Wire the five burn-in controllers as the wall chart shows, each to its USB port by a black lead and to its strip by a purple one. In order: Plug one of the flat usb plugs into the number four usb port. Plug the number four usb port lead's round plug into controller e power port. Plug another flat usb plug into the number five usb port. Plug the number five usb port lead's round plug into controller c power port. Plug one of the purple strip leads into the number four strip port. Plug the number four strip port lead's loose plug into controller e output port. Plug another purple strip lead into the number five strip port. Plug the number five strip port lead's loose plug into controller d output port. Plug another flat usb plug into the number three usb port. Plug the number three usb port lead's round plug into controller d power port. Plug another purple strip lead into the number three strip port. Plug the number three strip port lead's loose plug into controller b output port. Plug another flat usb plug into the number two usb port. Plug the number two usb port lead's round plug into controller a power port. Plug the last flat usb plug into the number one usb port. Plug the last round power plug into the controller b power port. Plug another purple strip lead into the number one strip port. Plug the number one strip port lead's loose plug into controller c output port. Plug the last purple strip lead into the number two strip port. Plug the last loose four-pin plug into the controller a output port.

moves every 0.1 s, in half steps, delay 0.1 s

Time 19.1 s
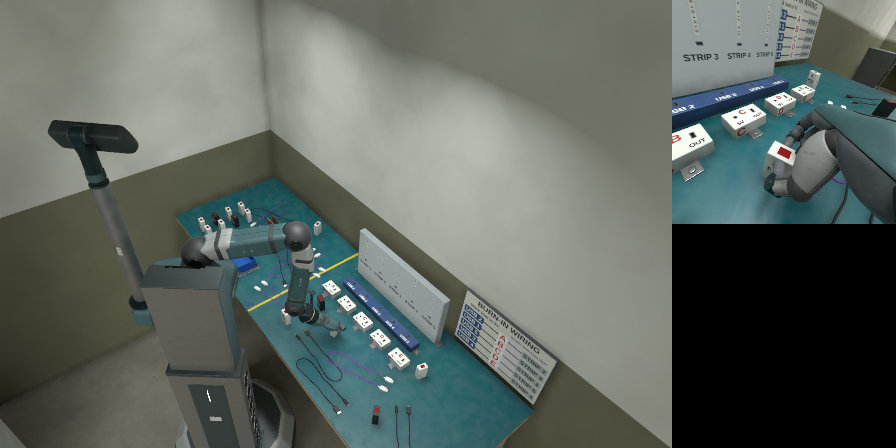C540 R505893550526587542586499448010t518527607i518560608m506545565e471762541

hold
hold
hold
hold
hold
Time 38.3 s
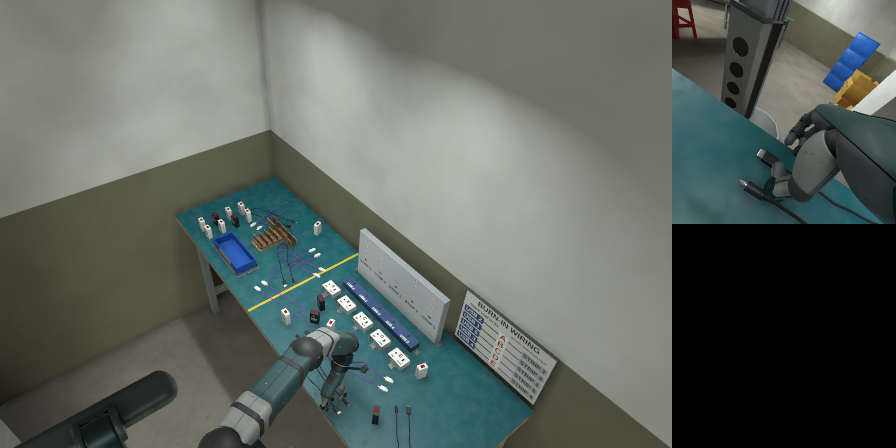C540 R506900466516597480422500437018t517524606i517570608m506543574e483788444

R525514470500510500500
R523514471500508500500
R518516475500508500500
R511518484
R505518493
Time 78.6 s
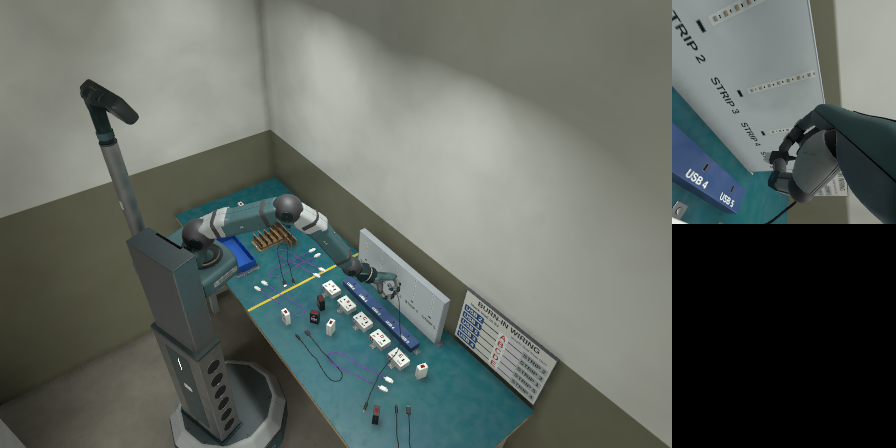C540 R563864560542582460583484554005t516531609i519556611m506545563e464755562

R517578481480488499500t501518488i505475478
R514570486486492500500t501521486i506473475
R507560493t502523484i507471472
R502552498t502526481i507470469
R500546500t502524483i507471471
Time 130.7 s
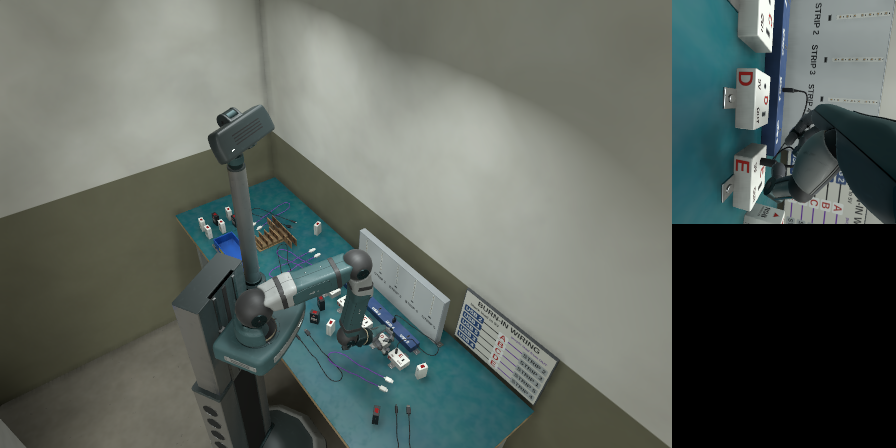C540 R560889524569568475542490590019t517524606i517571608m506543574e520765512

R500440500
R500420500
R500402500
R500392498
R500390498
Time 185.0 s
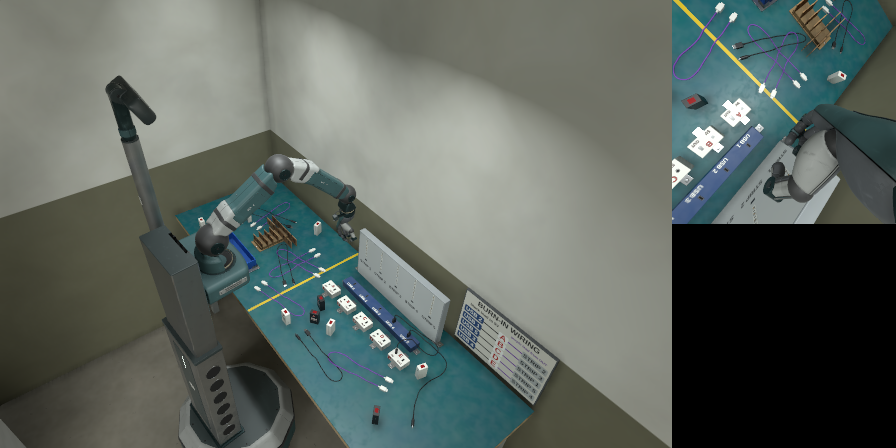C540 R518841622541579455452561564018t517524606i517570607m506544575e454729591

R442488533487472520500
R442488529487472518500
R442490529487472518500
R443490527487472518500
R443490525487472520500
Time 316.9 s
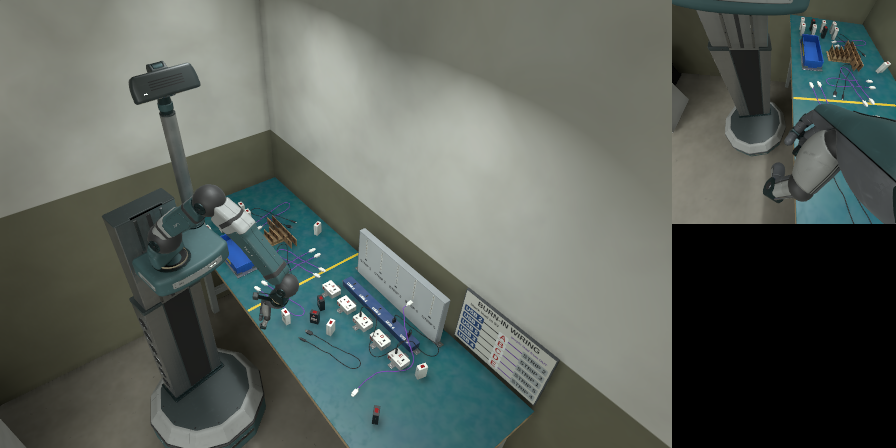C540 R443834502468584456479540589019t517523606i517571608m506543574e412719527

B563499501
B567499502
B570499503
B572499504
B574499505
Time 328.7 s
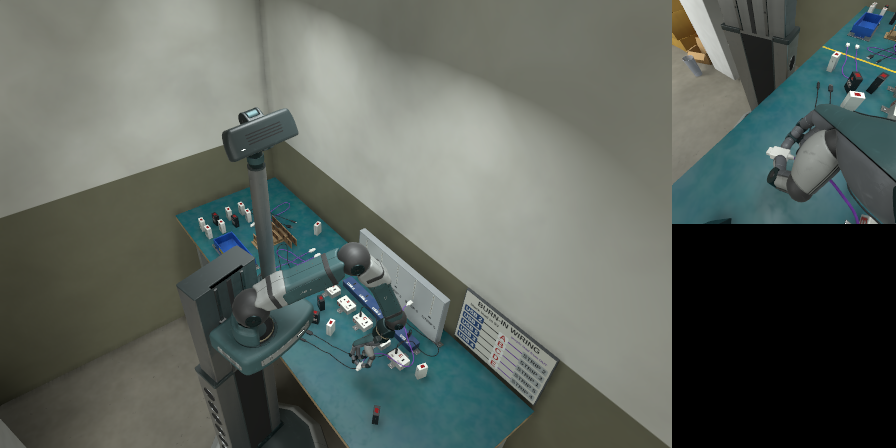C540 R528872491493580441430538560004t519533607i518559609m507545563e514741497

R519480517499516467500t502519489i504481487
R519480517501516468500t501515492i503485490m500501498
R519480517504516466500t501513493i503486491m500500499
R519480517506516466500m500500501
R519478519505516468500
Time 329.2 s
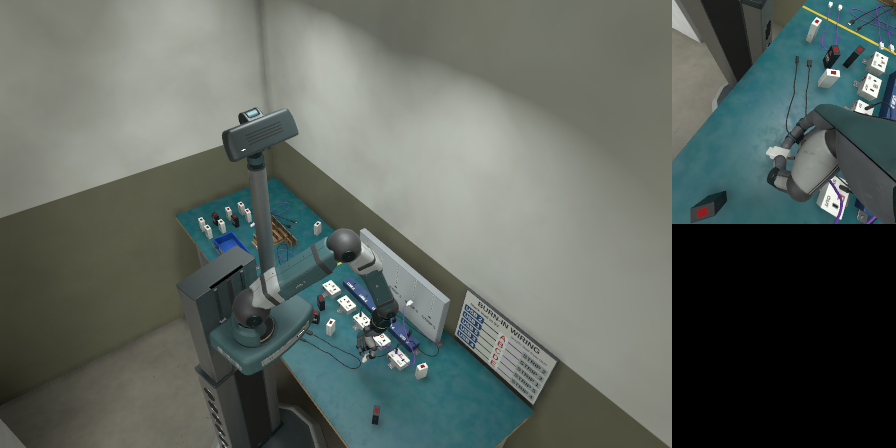C540 R534867496509580441454556569005t519533607i518559609m507546561e507729498

R519478519507516469500
R519480519509516469500
R519480519509516469500
R520480515511518469500
R518480511511520471500
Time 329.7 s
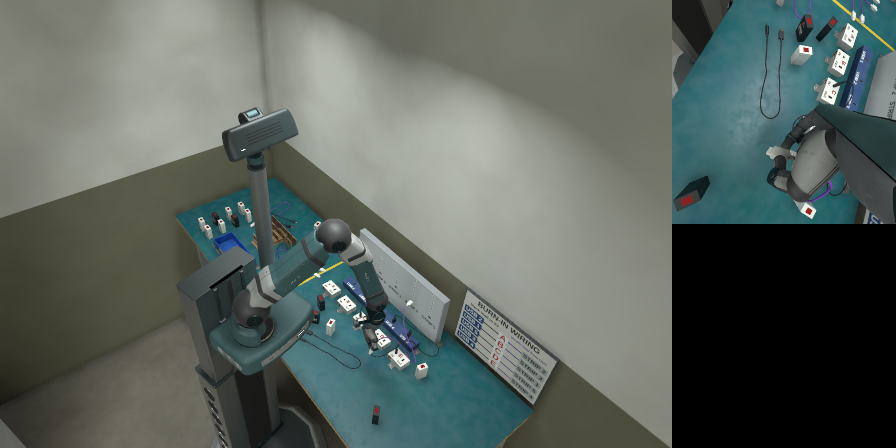C540 R539861501523580444482560578005t519533607i518559609m507546562e500721498

R518480503513520472500
R519480497513520472500
R520480489512522474500
R523480486514522476500
R521480483514522476500
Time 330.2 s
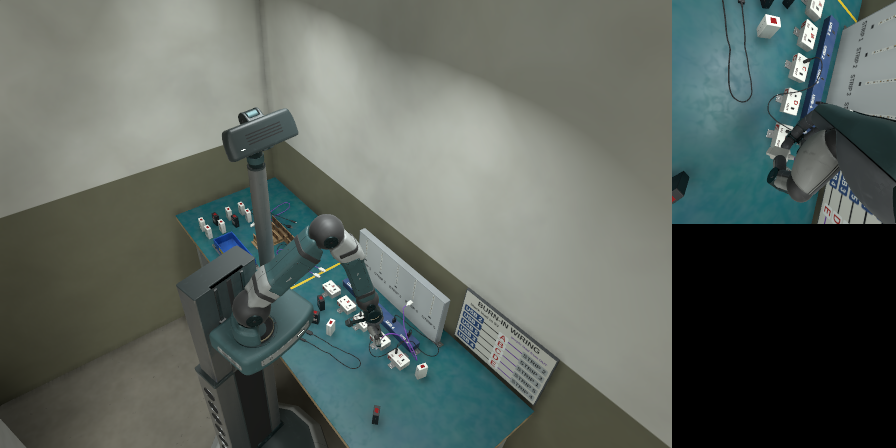C540 R545856501532579447512552585005t519533607i518559609m507546562e496717495

R521480483514522474500
R519480483514522474500
R519480481516522474500
R521480481516522474500
R521480481516520474500
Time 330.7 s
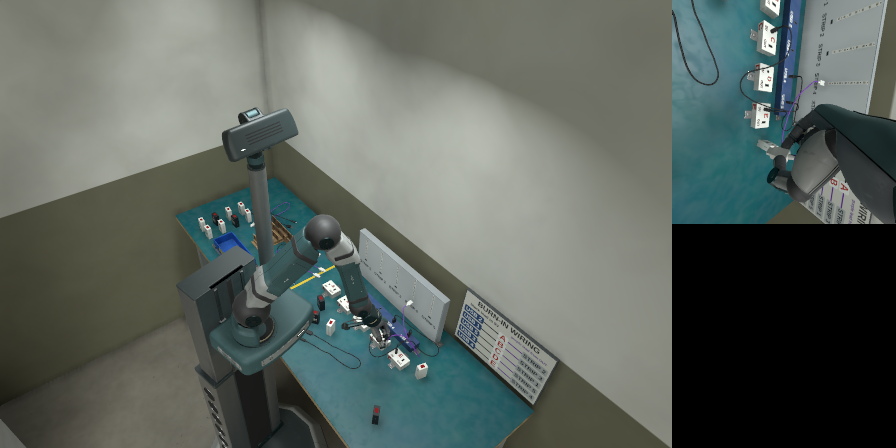C540 R550851497538578450537536585005t519533607i518559609m507546562e494715492

R519480481516520474500
R520480479516520474500
R520480479516518474500t501515492i503484490m500499501
R520480479516518474500t501517491i504482488
R517484481516516476500t502520488i504480485
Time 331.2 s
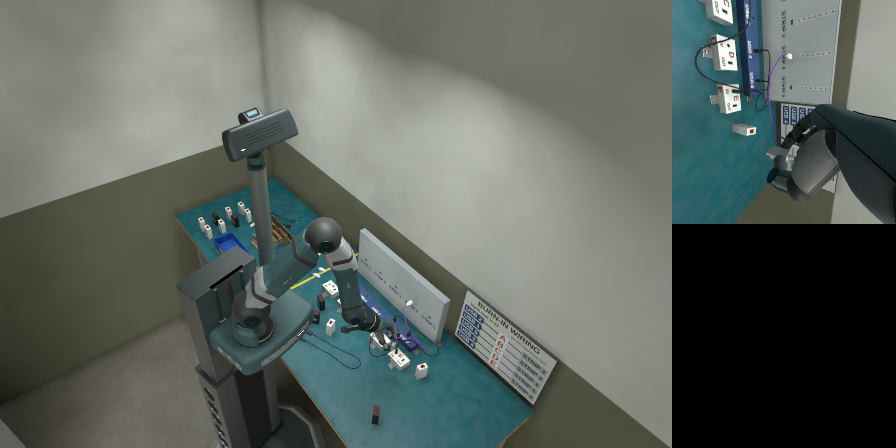C540 R556845492548575454560510580004t519533607i519559609m507545562e495715488

R515486482514514478500t501516491i503483488m500500499
R510490487509510483500t501513493i503486491
R506494491506506491500
hold
R500498498500500498500
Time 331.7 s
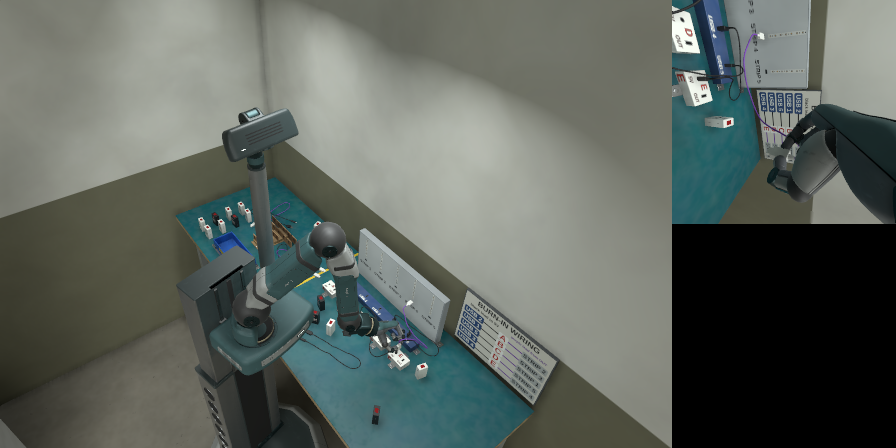C540 R560842489554572457567493574004t518533607i518559609m507545562e498717486

hold
hold
hold
hold
B494500497
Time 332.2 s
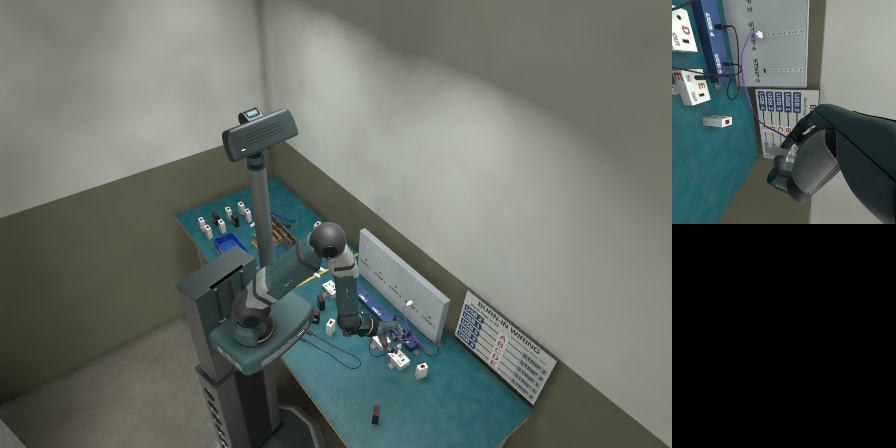C540 R560842489555571457567493574004t518533607i518559609m507545562e498717486

B484500493
B471500487
B461501482
B451501477
R498500498 B443501474
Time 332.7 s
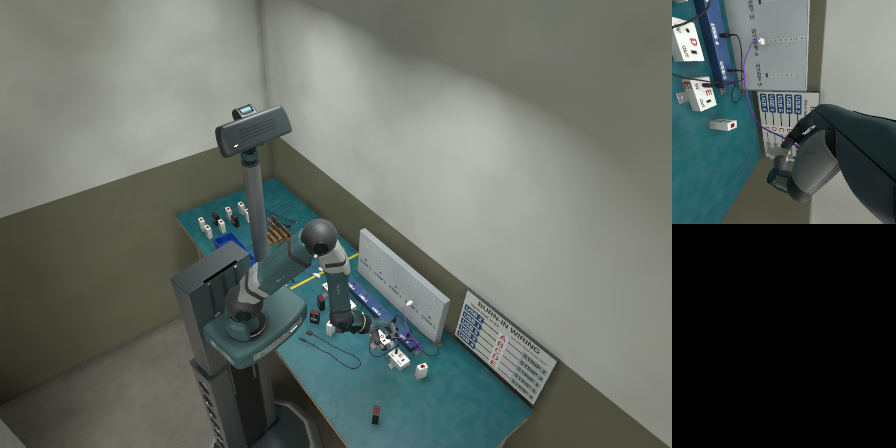C540 R552842491553571455570493571004t518533607i518559609m507545562e489717491

B437502472
B434502469
B432502470
B433502471
B435502472
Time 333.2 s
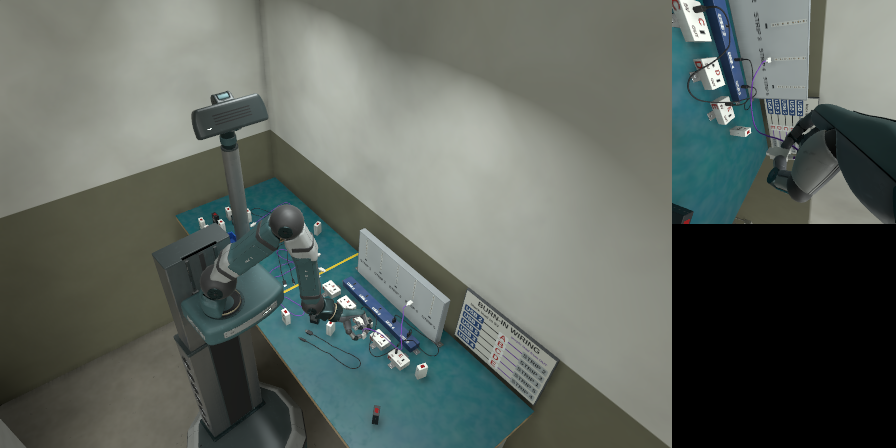C540 R525842502548571449577493563004t518533607i518559609m507545562e461717511

B441501474
R502500498 B448501477
B457501480
B467501485
B478500491
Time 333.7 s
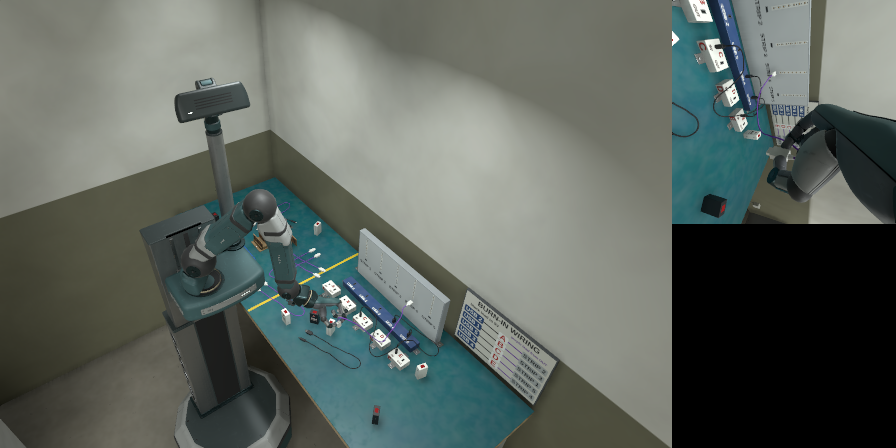C540 R505842513543571445583493556004t518533607i518559609m507545562e444717526

hold
R502502498
hold
hold
hold
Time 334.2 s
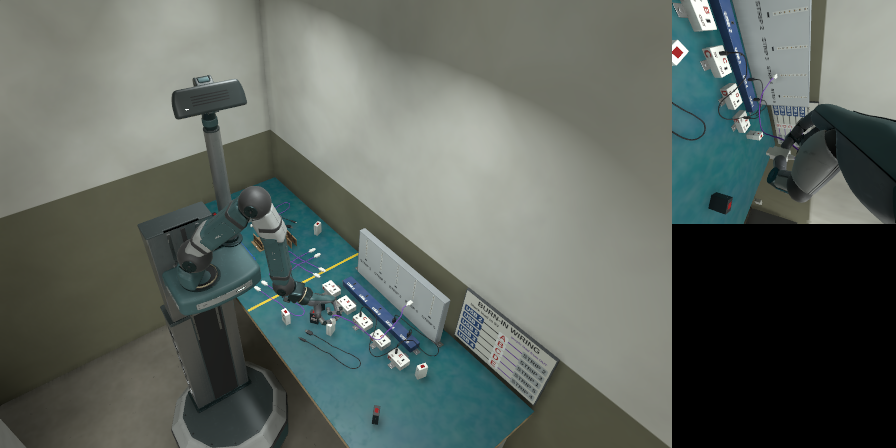C540 R503842515543571445583493555004t518533607i518559609m507545562e442717528

hold
hold
hold
hold
hold
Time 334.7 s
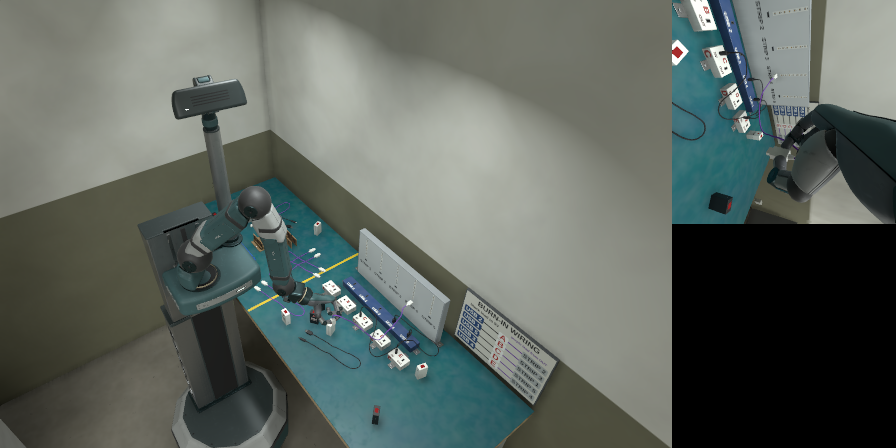C540 R503842515543571445583493555004t518533607i518559609m507545562e442717528

R512502498
R527504498
R549510498498498500500
R569514497496496501500
R590516495496496501500t500514492i503484489m500500501
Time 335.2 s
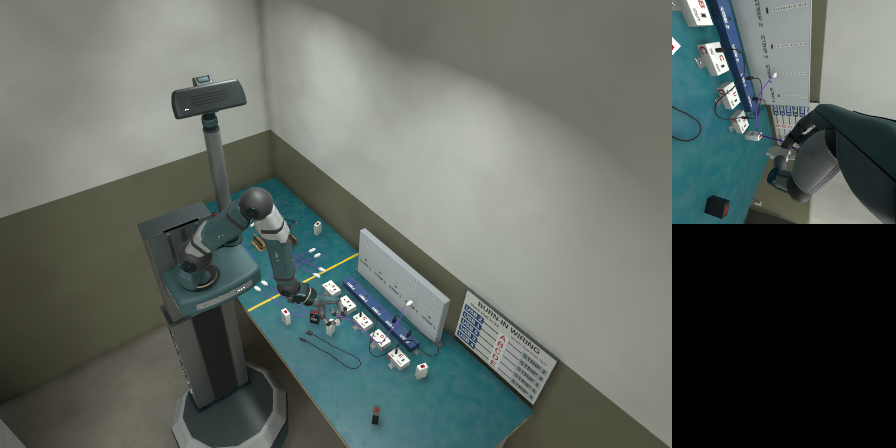C540 R511844514543571444583494556004t518533607i518559609m507545562e446720527

R604518497496496501500t501517491i504482487
R608520500496494499500t501520489i504479485
R609520500496494499500t502522487i504477483
R609518502496494499500t503525484i506476480
R609518504496494501500t503527482i506474478
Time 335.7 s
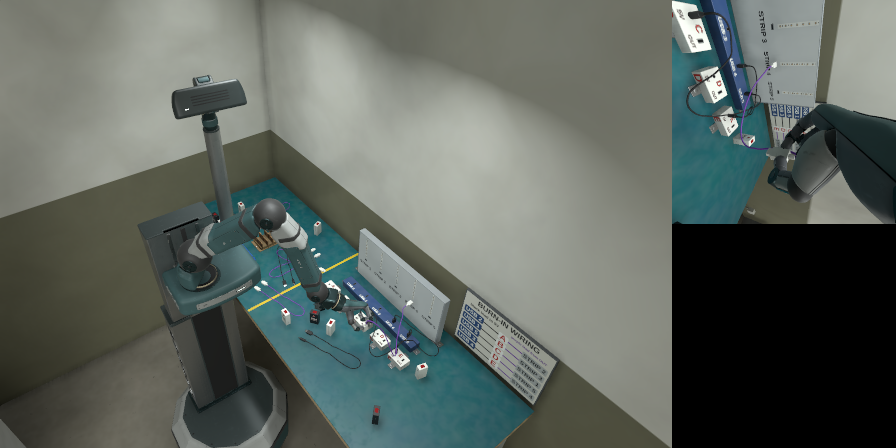C540 R538849513545569443580497559004t518533607i518559609m507545563e456733527

R609520506496494499500
R607522505496494499500
R594532505496496499500
R576546506496496499500
R552566507
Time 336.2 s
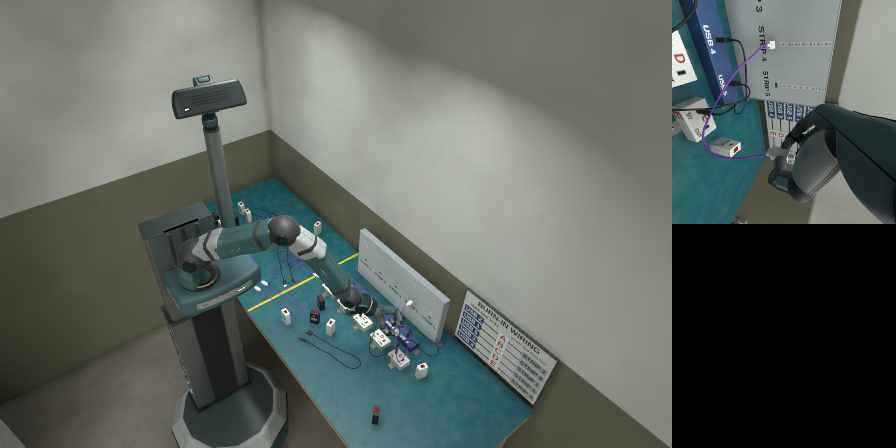C540 R565856513547567443578500563004t518533607i518559609m507545563e465751528

R531582507
R513592506
R503592505
R497582504502500498500
R498568502504502499500
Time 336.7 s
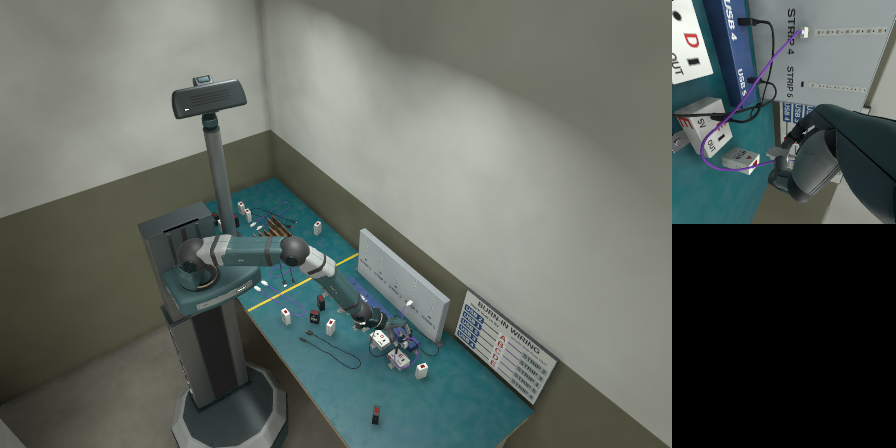C540 R571878513547567443577500564004t518533607i518559609m507545563e470773528

R500554502504502499500t503525483i506475479
R500542502t502522486i505477482m500501499
R498528502502502500500t502518490i504481486m500501498
R498518500t501514492i503484489
R500508500t501513493i503485490
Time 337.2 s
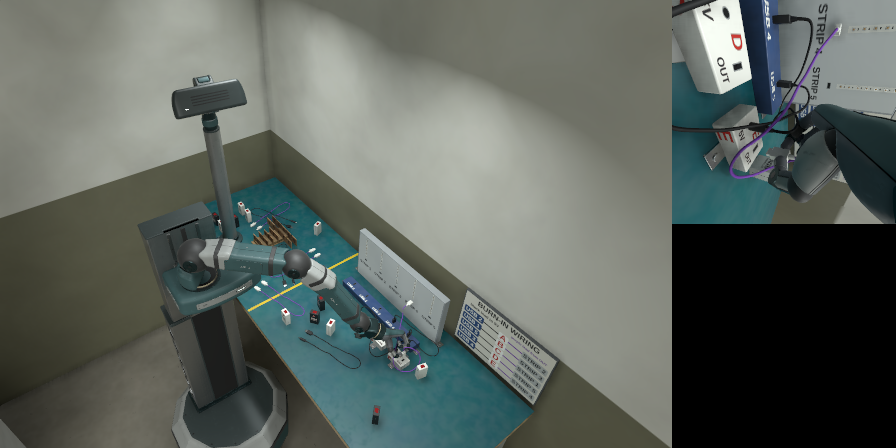C540 R571889513546568444578498562005t518533607i518559609m507546562e470782528

Rm500499501
hold
Rt501514492i503485491
hold
hold
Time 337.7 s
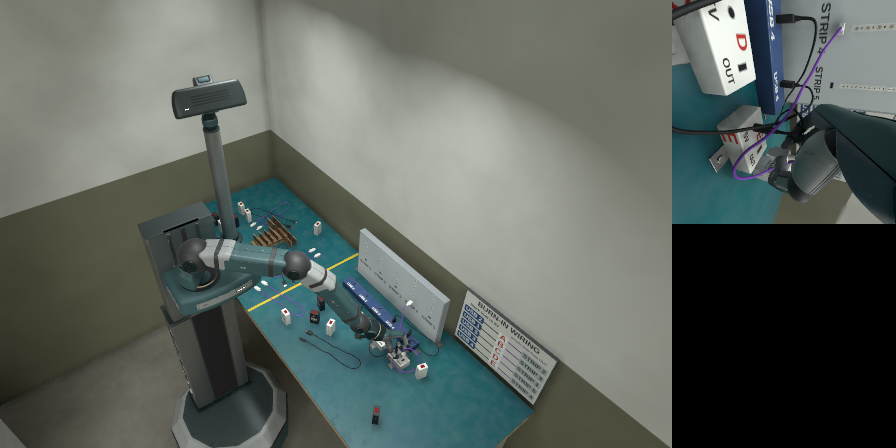C540 R571890513546568444578498562004t517533607i519559609m507545562e470783528

hold
hold
R500502500503502496500
R502506500507504495500
R502512498509506495500
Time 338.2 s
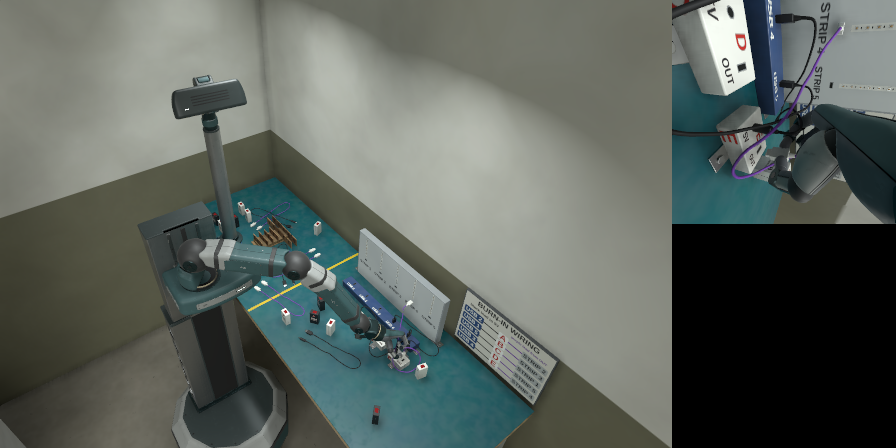C540 R571890513547569444579496561004t517533606i520559609m507545562e470784527

R502514498509506493500
R500512500
R500508500502502498500
R500506500
R498508500
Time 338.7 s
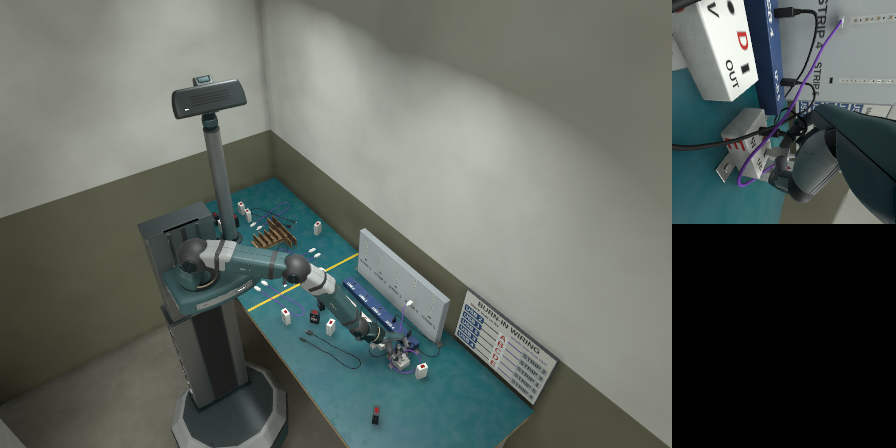C540 R571893513547570446581490558004t517533606i520559609m507545562e470788527

R498510500
R498512500t502515492i501484489
R498512498500500500500t503518490i502481487m500500501
R496514497t504520488i503479485
R496514497t505522486i504477483
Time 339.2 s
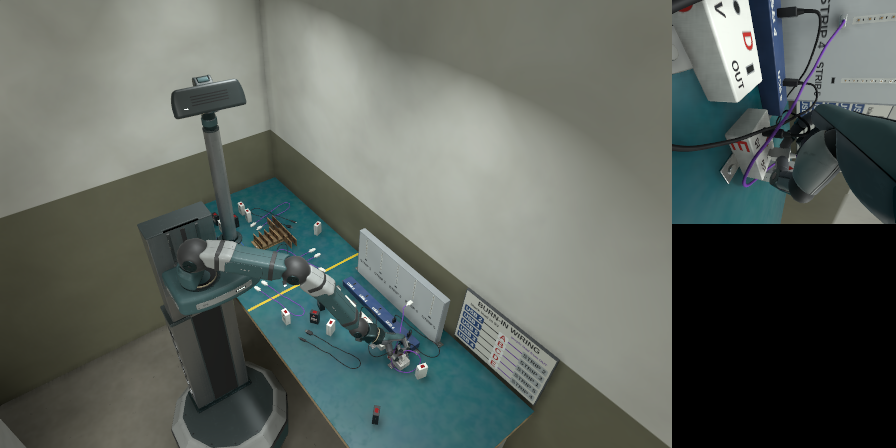C540 R571894513547570446581490558004t515534606i519560609m507545562e470789527

R498514498t506525484i506474480
R498514498t506527482i506473478
Ri507473478
hold
hold
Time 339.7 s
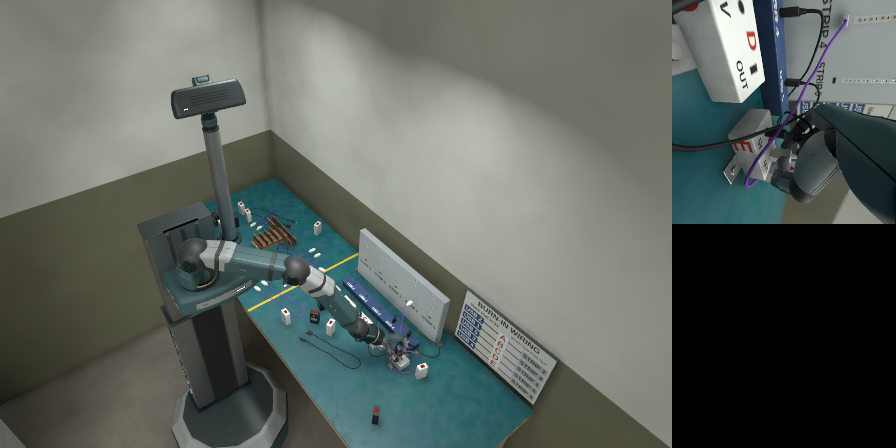C540 R571895513548570446581490558004t514534606i518560609m507545563e470790527

hold
R496516497
R497520495
R497522495
R496524497
R496520497
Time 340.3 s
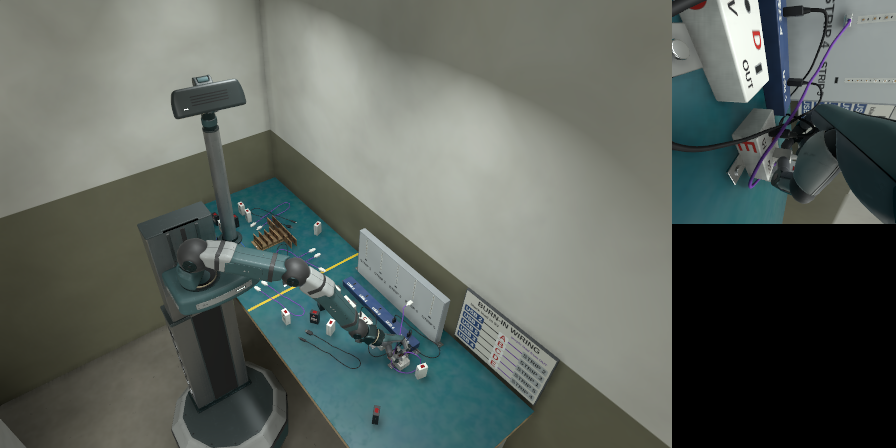C540 R571896513548569446581489558004t514534606i518560609m507545563e469791527

hold
R496518497
R496514497
R496510497
R498506498
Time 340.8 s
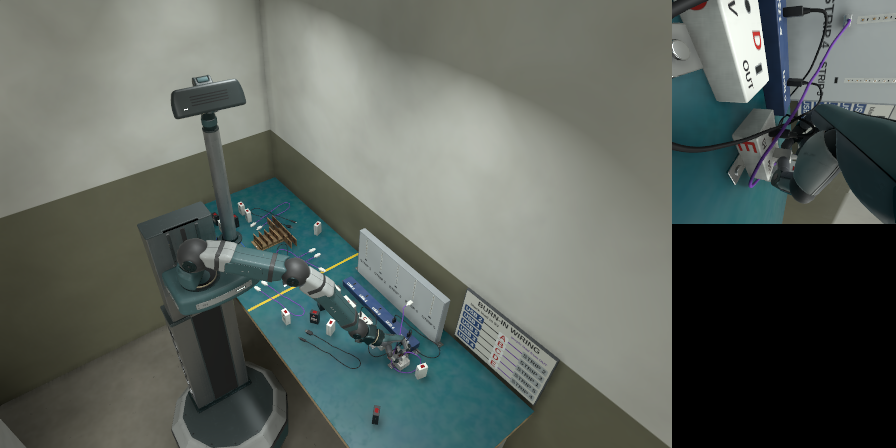C540 R571896513548570446581490558004t514534606i518560609m507545563e470791527

R498504498
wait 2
Rt506525484i506475480m500500501
Rt504513493i503487490m500499505
Rt503497500i500504497m500498508
Rt502491500i499510498m500500506
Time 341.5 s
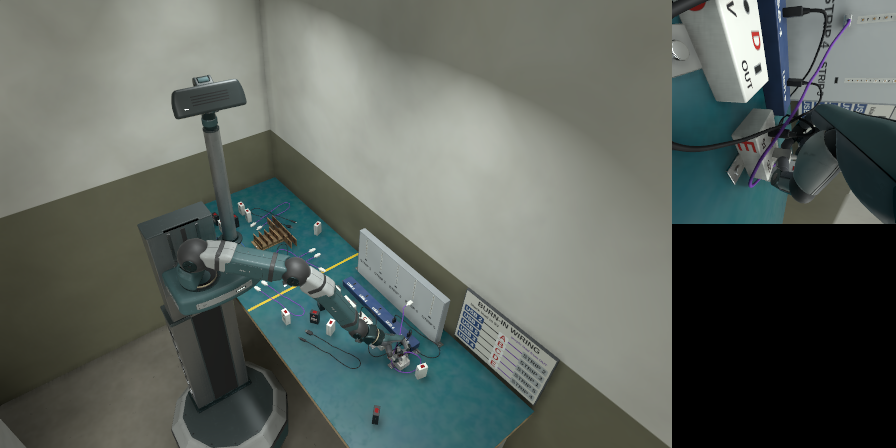C540 R571896513547570446581490558004t515534606i518560608m507544567e470790527

Rt502489501i498511499m499500506
Rt501491501i499509500m499500505
Rt500497500i499503500m500500503
Rm500500503
Ri500499501
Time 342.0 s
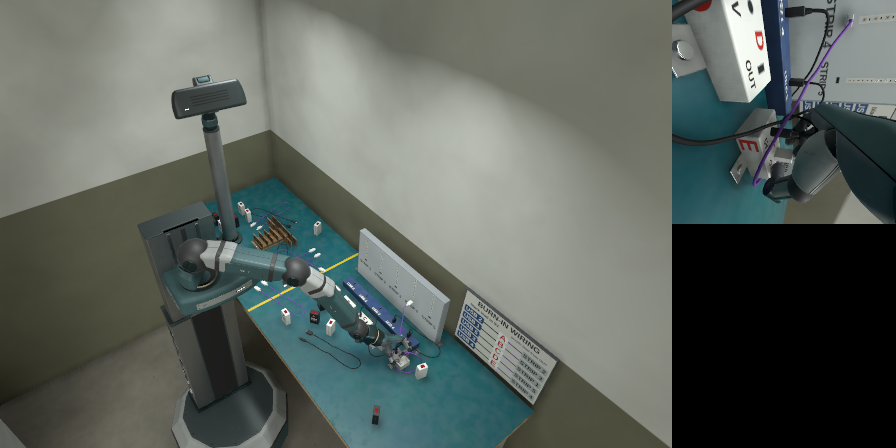C540 R571896513547570446581490558019t517523606i517571607m506544574e469791527

Ri500499500
R498496502i500499500
R493490507
R488482512500498500500
R485478516m500500499
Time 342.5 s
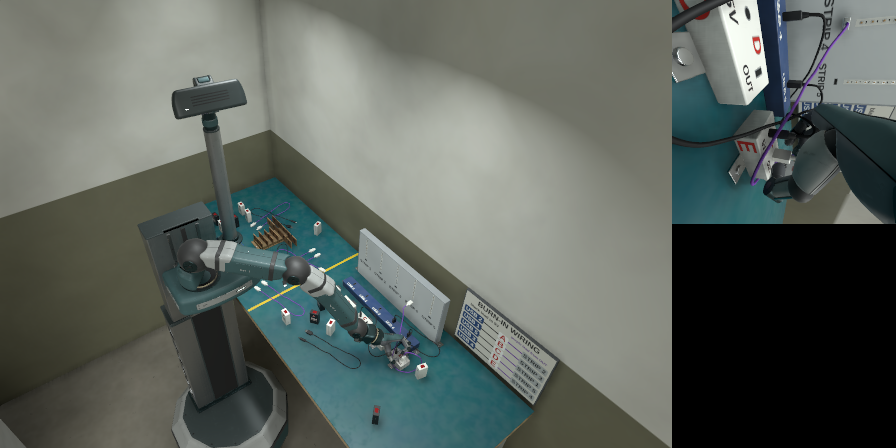C540 R569894514547570446581490559018t517524606i517570608m506544575e470787528

R485478518500498500500
R487480516500498500500
R490480511
R495476503
R500460500
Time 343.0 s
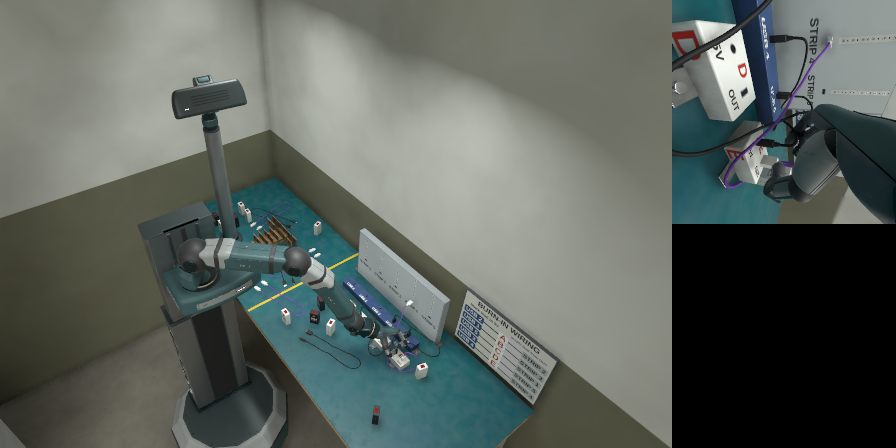C540 R567889518548570447580490560018t517524606i517570608m506544575e470779529

R500440500
R500418500
R500402498
R500394498
R498392498
